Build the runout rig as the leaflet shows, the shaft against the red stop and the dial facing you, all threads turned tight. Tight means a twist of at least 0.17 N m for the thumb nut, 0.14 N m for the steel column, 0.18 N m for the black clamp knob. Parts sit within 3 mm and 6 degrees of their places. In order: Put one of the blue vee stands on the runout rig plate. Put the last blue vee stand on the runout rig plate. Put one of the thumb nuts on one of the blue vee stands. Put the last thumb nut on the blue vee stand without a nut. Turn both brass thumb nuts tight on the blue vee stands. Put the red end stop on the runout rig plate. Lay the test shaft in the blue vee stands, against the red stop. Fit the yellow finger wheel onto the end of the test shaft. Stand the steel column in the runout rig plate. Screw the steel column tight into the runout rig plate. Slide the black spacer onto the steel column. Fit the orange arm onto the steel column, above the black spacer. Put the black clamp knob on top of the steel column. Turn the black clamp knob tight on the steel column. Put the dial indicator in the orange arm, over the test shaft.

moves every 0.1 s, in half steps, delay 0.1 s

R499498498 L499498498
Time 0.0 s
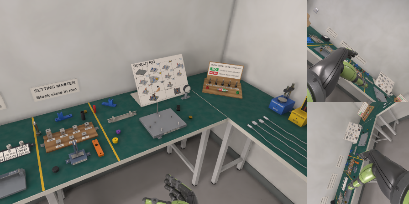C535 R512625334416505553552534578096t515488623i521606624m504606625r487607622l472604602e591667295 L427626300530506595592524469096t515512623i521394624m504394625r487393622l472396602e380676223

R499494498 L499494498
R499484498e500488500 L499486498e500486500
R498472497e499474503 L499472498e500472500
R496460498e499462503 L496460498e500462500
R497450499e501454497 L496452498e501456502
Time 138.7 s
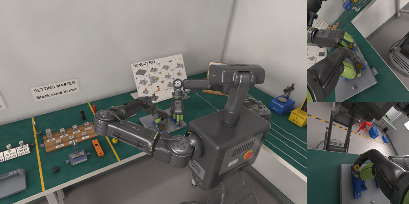C535 R548708506501600500490500401016t519534624i524564626m506565625r490541558l478541553e617656522 L520708490500600500408500462017t516470624i524438626m506439625r491460558l479460553e459644420

R496498498501588502500 L500496500500594500500t499489498i499507498m500503499
R494498499499590503500e575484498 L499496498502594499500t499489497i498508497r500499499l500499499e540512567
R494498499499590503500t498514495m500497498r500502499 L499494498502594499500t500487496i498508497m500504498r500498499
R494498499501590502500 L499496498501592502500t500486496i498509497m500505498
R493498500501584502500 L499496498501586502500e552502564
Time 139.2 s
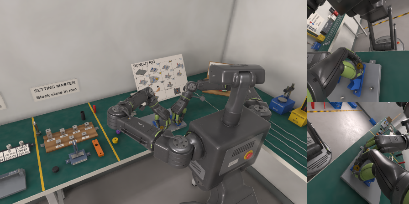C535 R548708506501600500421501439016t519532624i524563625m506564624r490542556l478542551e637653522 L520708490501600500412501547016t516469624i524438626m506438625r490458556l478458551e468650437

R493498500499576503500 L499494498501580502500t500485495i498510497
R493498500499572503500 L499494498500562500500m500506498r500499500
R494498499501568502500i498493498m500498500e511504498 L497496499498532501500
R493498500501566502500e504536499 Le508492509
R494496502501546504500 Lt500486496
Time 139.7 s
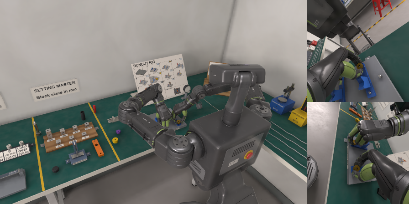C535 R548708505502600500400502503016t517531624i524561625m506563624r490543556l478542551e644647521 L521708490501600499448501585016t516469624i524437626m506438625r490457556l478458551e479651448

R495496503501520504500 Lt500488496i499509497m500505497
Lt500487496
hold
Rt499514496i499496499m500499500 Lt500488497i499508498m500505498
R494496502501498502500t500506499i500498500 L497494499501494502500t500495499i499503499m500502499
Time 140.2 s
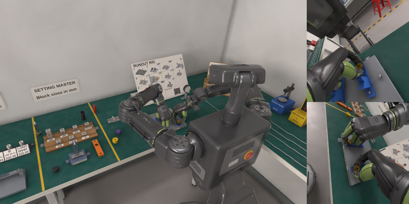C535 R548708505501600500401501517016t517531624i523561625m506563624r490543556l478542551e644651521 L520708490500600499448501585016t515469624i524438626m506438625r490457556l478458551e479650449

R494496502501490502500t500499500i500501500m500501500 L496496498501488502500t500501500i500499500m500499500
R496498501500468500500t500498500i500503500m500503500 L496496498502466499500t500503500i499497500m500498500
R496498501498446501500t499496500i500505500m500506500 L498498497502440499500t501505500i500496500m500496500
R497496499499434503500m500503500 L498498497500426500500t500507500i499494500m500495500r500502503l500501503
R499494498499428503500i500503500 L499498496500422500500t500505500i499495499m500495500r500503504
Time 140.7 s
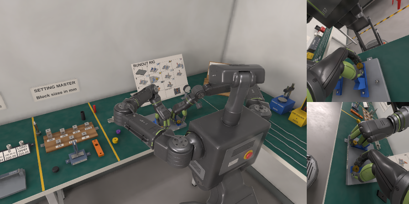C535 R547708506501600500401501487025t518526625i524564625m506567624r490543556l478542551e644650521 L520708490500600500423500563024t516472624i524433626m506433625r490457556l478458551e474651444

R501496497499426503500t500500499e471510507 L502498496500420500500i499498499m500498500r500502506l501502506e455486443
R501498497501422502500t499499499i500503500r500498502l500499502 L499500496500416500500l500501503
R501498497501416502500t499499500m500501501r500499504l500499503 L499500496500412500500i500501500r500500503l500500503e459480431
R499498498500414500500t498499500m500502501r500497505l501498506 L499500496500410500500r500500502l500500502
R499498498500418500500i500501500r500499506l500499504e427512503 L501498497502412499500r500500502
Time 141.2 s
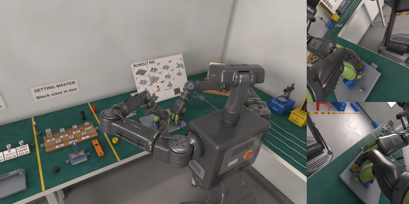C535 R547708506500600500436500423028t517524624i524568625m506568625r490541558l478541553e635654522 L520708490499600500401499488031t515476624i523430625m506430625r490460563l478460557e462648428

R501498497500426500500l500500503 L502498499502420499500r500500502e487454458
R502498499501434502500r500500504l500500502 L502498499500428500500r500500502l500500501
R503498501501440502500r500500502e445498496 L502498499500434500500e507438488
R503498501500446500500r500500502 L503496498500442500500
R502498499500450500500r500500502l501500501 L503498498500446500500e507468500
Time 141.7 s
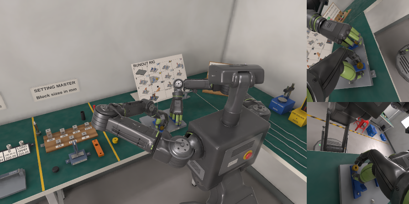C535 R547708506500600500496500400029t515525624i524569625m506569625r490540564l478540558e618656522 L519708490500600500432500427031t515476624i523430625m506430625r490460565l478460559e459635418

R502500499500450500500 L502500499500450500500l501501501e496510498
R500500500502440499500 L500498500500468500500
R499498498503430501500l500499501 L500496500502486499500
R495498496500450500500t494499500
R491500497500480500500 L499498498500500500500
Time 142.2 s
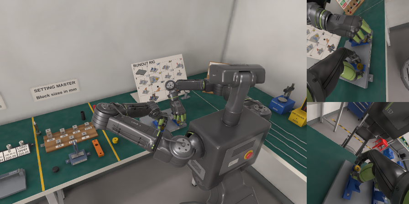C535 R548708506500600500545500410028t523526624i524569625m506569625r490540566l479540559e606656520 L520708490500600500456500410031t515476624i523430625m506430625r490460566l479461560e459633417

R491500497t489495501
R492500498502498499500t490492501
Rt493492501
Rt495491500
Rt497490500 L503498501
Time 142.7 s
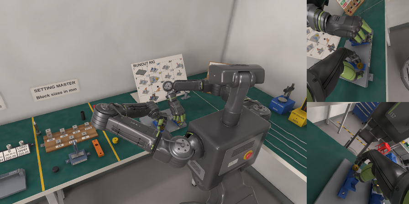C535 R547707505500600500553500415025t512529624i524569625m506569625r490540566l478539559e603656519 L519708490500600500456500410031t515476624i523430625m506430625r490460566l479461560e459633417

L506498501
Rt500489501
R498500504t500489501 L503500501
Rt501488501
Rt501488501
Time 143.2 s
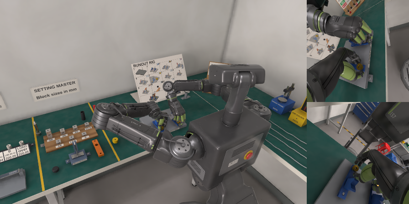C535 R547708505500600500553500415027t512527624i524569625m506569625r490540566l478539559e603656519 L520708490500600500456500410031t515476624i523430625m506430625r490460566l479461560e460633418

Rt502500501i500495500m500496500 L500498500t500495500i500505500m500505500
Rt502503501
Rt501504500i500495500m500496500 Li500505500m500505500
Rt501504500i500499500m500495500 Lt500496500i500505500m500505500
Lt500498499i500501499m500501499
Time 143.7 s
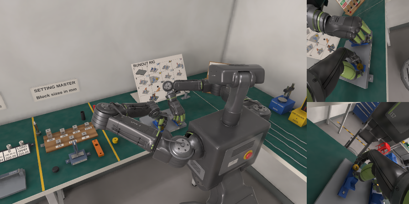C535 R547708505500600500553500415020t515531624i524567626m506565625r490540566l478539559e603655519 L520708490500600500456500410022t515472625i523436625m506436625r490460566l479461560e460633418

Rt501502499i499496499m500499499r500500499 Lt500493498i500502499m500502499r500500499l500500499
Rt501508497i499493498m500497498r500500497l501501498 Lt501487496i499505498m500504498r500500497l500500497
Rt501514495i499490497m500495497 Lt501485496m500505498l501500497
R503500501500506500500m500494498r500500497l501500497 L504498499500506500500i499507498m500505498r500500497
R503498501500524500500m500494498r500500497l500500498e515496504 L503498498500526500500t501486496r500500497l501499497e508482504
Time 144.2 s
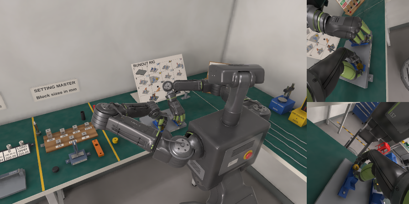C535 R546708505500600500553500415016t515534623i524566625m506564625r490540564l479540558e603656519 L520708490500600500456500410017t515470624i523437625m506439624r490460563l479461557e460633418

R503498501500540500500r500500497l500500498 L503496501500544500500m499505498e501496502
R502498499501548502500r500500497l500500498 L504496502500550500500r500500497e493532500
R502498499501554502500t503509497i498492498m500496498r500500497l501501498 L503496501500556500500r500500497l500500498
R502498499500558500500t503508498i498493498m500497499l501501498 L503496501502564499500
R502498499500560500500t503507498m500498499r500501497l500501498e553502508 L503496501502568499500
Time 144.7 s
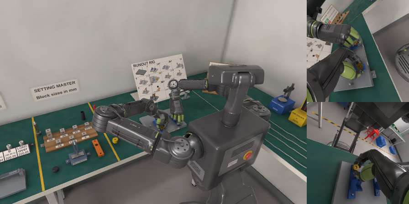C535 R547708506500600500519500402015t514534623i525566625m506562624r490540560l479540555e611656521 L520708490500600500426500433016t516470624i524438625m506439624r490460560l479460554e459637418

R502498499500570500500t502508498l500500498 L503496501500576500500r500499498l500499498
R502500499498580501500i498494499m500499500l500500498e574494506 L503496501500588500500
R502500496499584503500 L503496501500594500500
R502498496500586500500t502510498m500499500r499501499l500501499 L502494499500594500500i499507498r499499499l500499499e541518569
R501498497500586500500t504512497i499494498m500498499 L502494499500594500500
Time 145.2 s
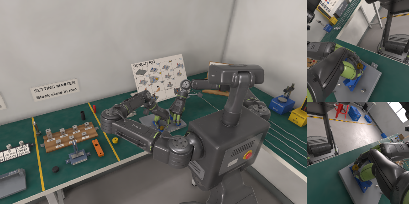C535 R547708506500600500444500417016t513532624i524565625m506561624r490541557l479541552e629655523 L520708490500600500401500511016t517469624i524437625m506439624r491459557l479459551e463649429

R501498497500586500500t504514496i499493498m500497499e557474496 L502494499500594500500e553508573
R499498496500580500500r500502499 L502494499501588502500t498487496r500498499
R498500494501572502500t505514495 L500494500501580502500e552496557
R498500494501568502500 L499496498500566500500t498487496i499509497m500505498
R498498494500568500500e506510498 L499494498501536502500
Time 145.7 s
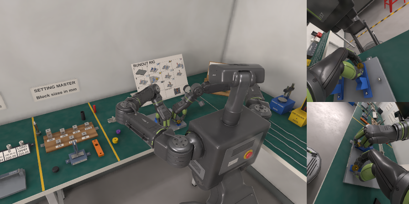C535 R548708506500600500402500478014t513532624i524564625m506560624r490543556l478541551e643648521 L521708490501600500440501580016t517469624i524436625m506439624r490457556l478458551e476650446

R496498493499568498500
R494498494500546500500e496538501 Le505494504
R493498497503518501500 L499496498
R495498496t507515496i499495499
Rt508515496
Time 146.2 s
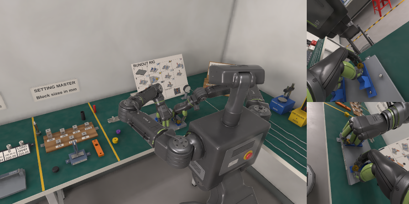C535 R548708506500600500402500518015t512532623i524563625m506559624r490543556l478541551e645653521 L521708490501600500448500585016t516468624i525436625m506439624r490457556l478458551e479650449

Rt507513497i499496499 Lt499490497i498508498
R495498496500494500500t503506499i500498499m500500499 L499496498501496502500t499496499i499504499m500502499
R494498494500488500500t499500500i500501500m500501500 L497496499501488502500t500501500i500499500m500499500
R495498496500466500500t499498500i500503500m500503501e498488501 L496496498499464503500t500503500i500498500m500497500
R496498498502440499500t500496499i500505500m500505500 L498498497499436503500t500505500i500496500m500496500
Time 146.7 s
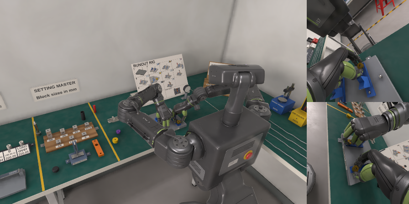C535 R547708506500600499401500511018t511529624i524563625m506560623r490543556l478541551e645653521 L521708491501600500441500581018t516469624i525434626m506438624r490457556l478458551e478650448

R497500499503428501500m500504500 L498500497500422500500m500496500
R497500499501426502500m500503500e493508504 L498500497500420500500m500496500r500501501l500501501e454500444
R500498500500424500500 L498498497500418500500t500502501i499499500m500497501r500501502
R501498497500418500500t502499501i500501500m500503501r500498504l500500502 L501498497500414500500m500497501r500502506l500501504e456488433
R501498497500416500500m500503501r500499503l500499503 L501500497500410500500m501498501r500501504l500501504
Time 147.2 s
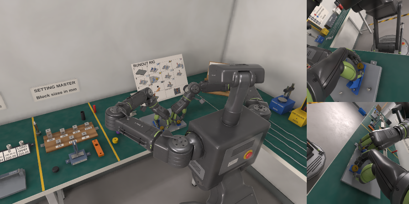C535 R547708506500600500417500445025t512526623i524568625m506565624r490543556l478541551e641653522 L520708490500600499402500519028t516474624i524431626m506433625r490458557l478459551e467650435

R501496497500416500500t503499501m500503501r500498507l501498506 L499498496501408502500t500501500r500503504l501501506
R499496498501418502500i500501500 L499496496503412501500r500501505e476466446
R500500500501426502500m500502500r500500504l500500503 L501498497502422499500l501501504e489448462
R502500499500434500500m500501500r500500502l500500502 L502500499500430500500l500500502
R502500499502442499500r500500502l500500502 L502500499500436500500r500500502e511434491
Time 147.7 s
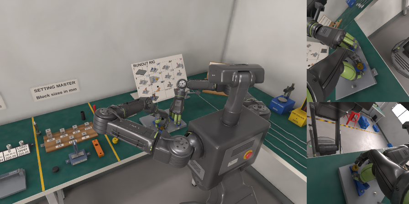C535 R547708506500600500477500403029t515525624i524569625m506569625r490541563l478540557e624658523 L520708490499600500418499443030t515475624i524431626m507431625r490460565l479461559e459641419

R502496499502448499500e448490494 L503494501500444500500r500500501
R502498499500452500500r500500502e453484495 L503498498499448498500e504478499
R502498499500450500500r500499501 L503498498500452500500e492518496
R500500500501436502500 L500498500500470500500
R497498499501430502500
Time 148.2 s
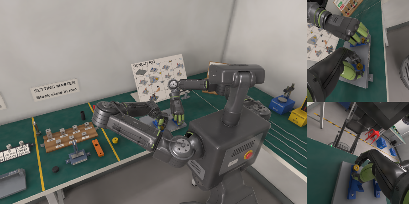C535 R547708506500600500528500404029t519525624i524569625m506569625r490540566l478540559e610656521 L520708490500600500455500411030t515475624i524431626m507431625r490460566l478461559e460632418

R493500497500454500500t494499500
R491500494t491498500
Rt489496500
Rt487496500m501500500
Rt486495500
Rt484495500m501500501
Rt483494500 L495498496
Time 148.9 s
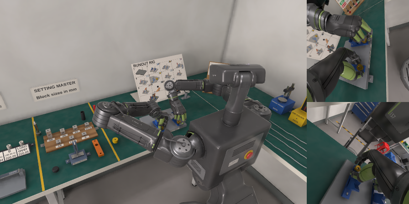C535 R548708507499600499551500414028t524527624i524569625m507570625r490540566l479540559e604656519 L521708491500600500456500410030t515475624i524431626m507431625r490460566l478461559e460632418

Rt481494499 L491500494
Rt480494499
Rt479494498m499499499
Rt478494498 L498498497
Rt478494497
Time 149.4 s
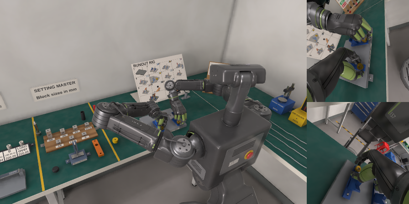C535 R549708507499600499551500414029t520526624i524569625m507570626r490540566l479540559e605656520 L520708490500600500456500410030t515475624i524431626m507431625r490460566l478461559e460632417

Rt485501499i500496500m500495500 Lt500495500i500505500m500505500
Rt494503500
Rt496503500i500496500m501500500 Lt500495500i500506500m500505500
Rt496503500i500496500m500501499 Lt499495500i500505500m500505500
Rt498497500i500496500 Lt500499499i500502499m500501499
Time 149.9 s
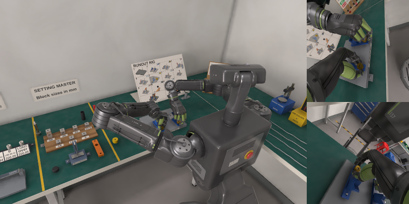C535 R548708506499600499552500414020t517532624i524566625m506567626r490540566l479540559e604656519 L520708490500600500456500410021t516471625i524435626m507436625r490460566l478461559e459632417

Rt500502499i499497499m500496499 Lt500495498i499506498m500503498r500500499l501500499
Rt501507498i499494498m500492498r500500498l500500498 Lt501490496i498508497m499505497r500500497l501500497
Rt502513496i498492497m499490497r500500497 Lt501486496i498509498m499507498
R499500498502502499500m499493498l501500497 L501498497500502500500r500500497
R500500500502520499500i498492498r500500497e509496503 L501498497500520500500t501490498m500504499r500500497l500500498e504488502
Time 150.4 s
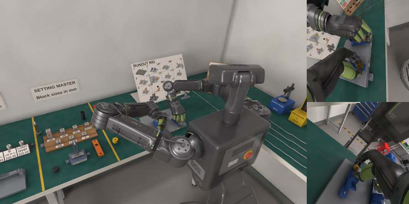C535 R547708506500600499553499415017t516534623i524566625m506565624r490540564l478540558e603656519 L519708490500600500456500410016t515468623i524435625m506438624r490460563l479461557e460632417

R500498500501540502500r500500497l501501498 L501498497500540500500t501493498i499507498m500502499l500500498
R500498500501550502500t501511497i499491498l501501498 L502498499501550502500t501493498i499508498r500500497l500499498e493530500
R500500500500554500500r500500497l500500498 L502498499502556499500t500491497i498509497m500504498r500500497l501499498
R499500498500558500500l500500498 L501498497501562497500t500492498i498507498m500502499l500499498
R501498497500562500500e554502510 L502498499500566500500m501503499r500499498l500499498
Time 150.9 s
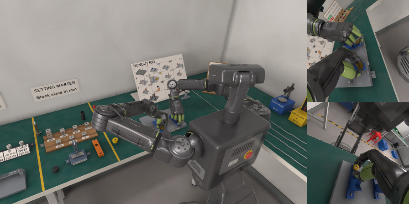C535 R547708506500600500527500404016t516534623i524566625m506564624r490540561l479540555e610656521 L519708490499600500431500427016t515468624i524435626m506438625r490460560l479460554e459637417

R501498497501568502500r500501498l500501498 L502498499501576502500i499508498l500499498
R501500497501578502500e569496507 L501496497500586500500r500499499
R498500497500586500500 L501496497500592500500i499507498r499499499l500499499
R498498497500588500500t500512496m501497499r499501499l500501499 L501496497502594499500e539518570
R498498497501586502500 L499496496500594500500t501490497i499508498m500505498r499499499
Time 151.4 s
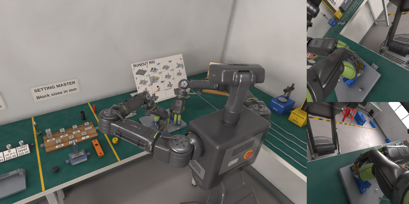C535 R547708506501600500454501411016t517533624i524565625m506562624r490541558l479541552e628656523 L520708490500600500400500499017t515468624i524435626m507438625r490459557l479458551e462648428

R497498495501586502500t500513496m500499500e559474495 L499496496500594500500t501492497i499507498m500504498r500499499
R497498495498582501500r500501499 L498496497500590500500t501491497r500498499
R496498493498574501500t503514496 L497496495500582500500t501489497i499507498m499505498e548498554
R496498493500570500500e517478496 L497496495501568502500t501487496i499508497
R496500493502570499500t505514496i498494498r500501499e513510498 L495496496501540502500
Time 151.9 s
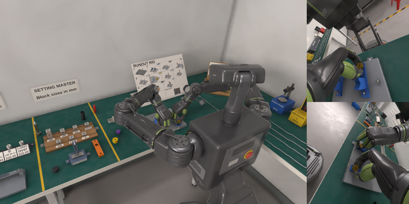C535 R548708506500600499405500469016t513532624i524563625m506561624r490542556l478542551e643649521 L521708490501600500434501575017t514468624i524436626m506438625r490457556l478458551e475650446

R494500494502570499500e504542499 Lt502486496i498509498m500507498e508504509
R492498496501550502500i499495498e497542499
R492498496501522502500t506515495
Rm500501500
Ri499496499
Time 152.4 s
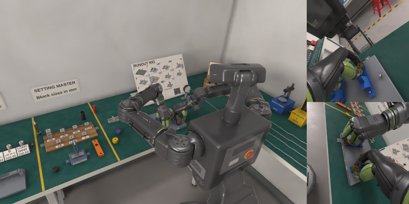C535 R548708506500600499402500518017t513530624i523562624m506561624r490543556l478542551e645654521 L520708490500600500448500586016t514468624i524436626m506438625r490457556l478458551e478650448

Rt506514496i499497499 Lt502488496i499508497
R493498497503494501500t503507499i500499500m500499500 L496498498500494500500t501494499i500504499m500503499
R492496496503488501500t500499500i501500500m500499500 L495498496500488500500t500501500i500499500m500499500
R495498496500468500500t500498500i500503500m500502500e497500499 L495498496501466502500t500503500i500497500m500497500e482494483
R496500498500444500500t500497499i500505500m500505500e498486501 L495498496501438502500t500504500i499495500m500496500
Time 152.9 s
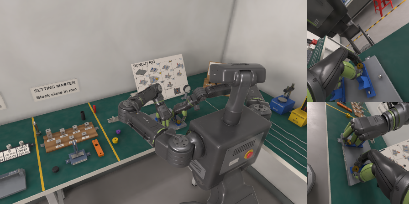C535 R547708506500600500401500515018t514529624i523562624m506562624r490543556l478542551e644654521 L520708490501600499446501584017t514468624i524436626m506438626r490457556l478458551e478651448

R499500498502430499500i500503500 L498498497500422500500t501506500i500494500m500494500r500501502l500501501
R498496501501426502500 L499498498500416500500i500496500m500495499r500500504l501502505
R500498500500422500500 L501500497500414500500t501503500m501497499r500501504l500501503
R502498499500418500500 L501498497502412499500i500501500m501499500r500502506l501502505e456482433
R501498497501416502500i500501501m500501501r500500503l501498502 L501498497502410499500m500501500r500502505l500501504
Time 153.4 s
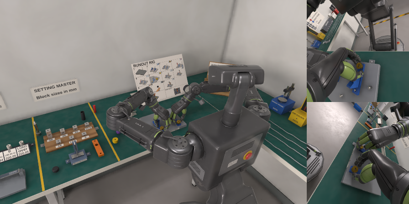C535 R546708506500600500412500453026t514524624i523566624m506566624r490543556l478542551e641655522 L519708490499600499404500529030t514475624i524430626m506430625r490458560l478459555e466651435

R501498497501416502500t501500501i500502501m500502501r500499504l500499502 L501498497502408499500m500501500r500500503
R501500497500418500500i500503501m500502501r500498507l501498506 L499500496500412500500r500500502e476468446
R499498498500426500500m500502501l500500504 L501496497500422500500r500500502l501500501e488448460
R500498500500434500500t501500500r500500504l500499502 L502498499500428500500e501434476
R503500501500440500500r500500502l500500502 L502500496500434500500
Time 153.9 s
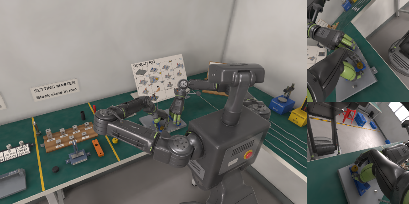C535 R546708505500600500470500405029t514525624i523568626m506568625r490541562l479540556e624658522 L519708490499600500414500450030t514475624i524431626m506430625r490459565l478461559e459641419

R503496501501448502500r500500502e449482495 L503496498500442500500l500500501
R502498499503452501500 L503498498500448500500e504476499
R502498499502450499500r500500502l500500502 L502498499500452500500e496510498
R499500498500438500500 L500498500502468499500
R497500499500428500500t497499500e437488484
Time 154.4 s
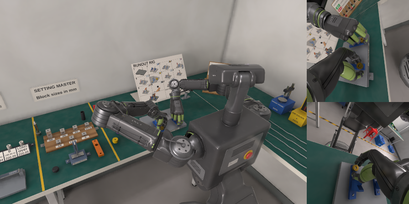C535 R547708505500600500521500402029t518525624i523569626m506569626r490541565l478540558e611656521 L520708490500600500452500412030t514475624i524431626m506430625r490459566l479461560e460631417

R494500499500452500500t493497500l501499501
R494500502502482499500t493494501
Rt495493501
R499500503t496491501
Rt497490501
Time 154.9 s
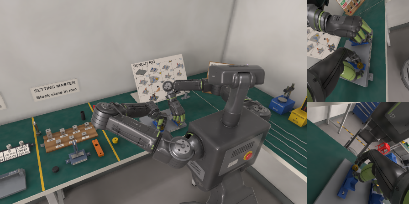C535 R547707505500600500553500415024t515529624i523569626m506569626r490541566l479539560e603655519 L519708490500600500456501410030t514475624i524431626m506430625r490459566l479461560e460632417

hold
Rt498489501 L503498501
Rt498489500 L504498502
Rt498488500
Rt498488500
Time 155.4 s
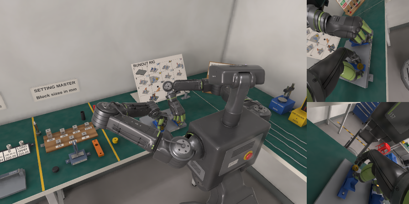C535 R547707505500600500553500416026t514528624i523569626m506569626r490541566l479539560e603655519 L520708490500600500456500410030t514475624i524431626m506430625r490459566l479461560e460632418

R498500504t499487501 L502500499
Rt499486501
Rt500499501i500494500m500494500 Lt501496500i500507499m500505500
Rt500503501
Rt500504501i500494500 Lm500505500
Rt500502500i500497499 Lt500497500i500504500m500505500
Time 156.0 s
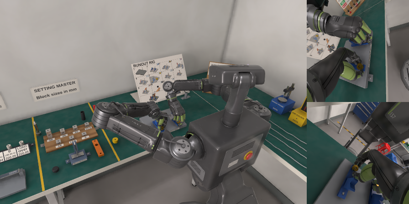C535 R547707505500600500553500415021t515529624i524566626m506565626r490541566l479539560e602655519 L520708490500600500456500410023t515473624i524436625m506434625r490459566l479461560e460632418

Rt501503498i499494498m500498498r500500499l500500499 Lt500501500i500499500m500502500
Rt501509497i499491498m500495498r500500497l500500498 Lt500497499i499501499m500501499r500500499l500500499
Rt501513496i498489497m500492497l501500497 Lt500494499i499502499m500501499r500500497l500500497
Rr500500497 Ll501500497
R501498502500508500500t501512497i498488497r500500497l501501497 L502498499500506500500i500504500r500500497
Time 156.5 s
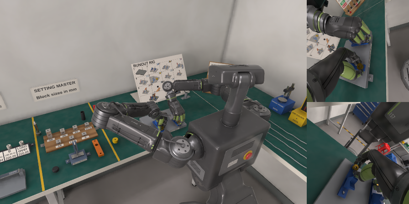C535 R546708505500600500554500416015t515533623i524566626m506562625r490541564l479539558e602655519 L520708490500600500456500410019t515471624i523436625m506438624r490459564l478461558e460632418

R501500502501528502500t501512496r500500497 L502498499498528501500t501494498i500505499m500502499r500500497l501499498e506484506
R501500502501544502500r500500497l500500498 L500498500498546501500t501493498i499506499m500503499l500500498e499502503
R503500501500550500500r500500497l500500498 L503498501500552500500t500492498i499507498m500504499r500500497l500500498e490538499
R502500499500556500500 L503498501502558499500i499506498r500500497l500500498
R502500499501560502500t504512496r500501497l500501498e555500511 L502496499502564499500m500502499l500499498
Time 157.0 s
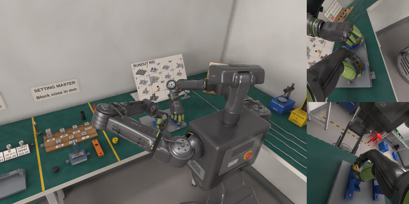C535 R547708505500600499524499403014t514533623i524565626m506561625r490540560l479539554e608655520 L520708490500600500429500430017t516470624i524437625m506439624r490460560l479460555e460634418

R502498499501564502500 L502496499502568499500t500490497i499506498m500503499r500499497l500499498
R502498499500572500500t503508498i499493498m500499500l500501498 L503498501500578500500t499492498m500502499l500499498
R502500499500580500500r499501498e571496506 L502496499500588500500l500499498
R502500499500584500500t503509498l500501499 L502496499502592499500t499491497m500503498r500499499
R502498496500586500500t503511497i498493498r499501499l500501499 L502496499502594499500t500489497i499508498m500504498e541516569
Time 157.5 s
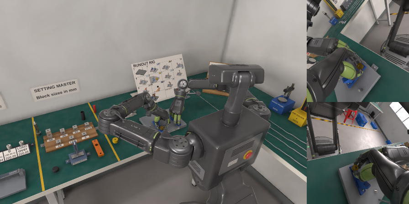C535 R547708506500600500465500406015t514532624i524564626m506560624r490541557l479541552e625655523 L520708490500600499401500487017t516469624i524437625m506438625r490459557l478459552e461647426

R502498496500586500500t503512496i498492497m500498499r500501499 L502496499501594502500t500488496m499505498r499499499
R499500496500586500500t504515496 L502496499501594502500r499499499
R499498496500580500500e539468493 L502496499501586502500t500487496i498510497m500506498e555500564
R498498494499572503500 L500496500501580502500
R498500494500568500500t505515495 L499494498501562502500
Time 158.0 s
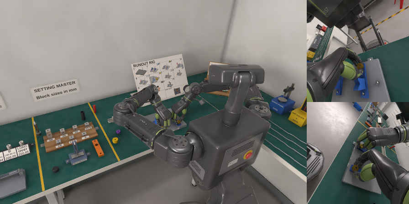C535 R547708506501600500406501466015t513531624i524563625m506559624r490543556l478542551e642649521 L521708490501600500431501572016t516469624i524437625m506439624r490457556l478458551e474651444

R498500494500568500500e506498498 L499496498501530502500
R496500493500566500500e504530502 L497496499501508502500
R494498494500544500500e495534503
Rt508515495
hold
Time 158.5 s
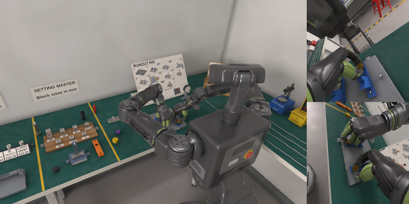C535 R548708506500600499402500517015t512531624i524562625m506559624r490543556l478542551e645650521 L521708490501600499448501585016t516469624i524437626m507439624r490457556l478458551e479650449

hold
R494498494501494502500t505510498i499496499m500499500 L497496499501494502500t499492498i499506498m500503499
R494498494501484502500t500502500i500499500m500499500 L497496499501484502500t500499500i500501500m500501500
R494498494502462499500t500499500i500502500m500502500 L497496499503458501500t500502500i500498500m500498500
R495498496502442499500t500497500i500504500m500504500e493486500 L496498498501436502500t500504500i500496500m500497500e460496462
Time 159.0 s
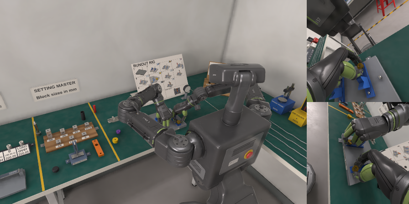C535 R548708506499600500401499512016t513530624i524562625m506559624r490543556l478542551e645650521 L521708490501600499443501582017t516469624i524436626m507438625r490457556l478458551e478650448

R496498498500430500500t501496500i500506500m500508500r500499502l500499501 L496500498501424502500t500505500i500496500m500496500
R498498501500428500500t502497500m500508501r500497503e479524504 L498498497501422502500t500503500i500497500
R500498500500424500500t502497500r500498506l501498505 L499498498500418500500i500497500m500497500r500500501
R502500499500420500500t502499500r500499504l501499504 L501500497500414500500t500501500m500497500r500503503l500501504e458484437
R499498498501416502500t501500500r500500503 L499500496500412500500r500502506l500501503
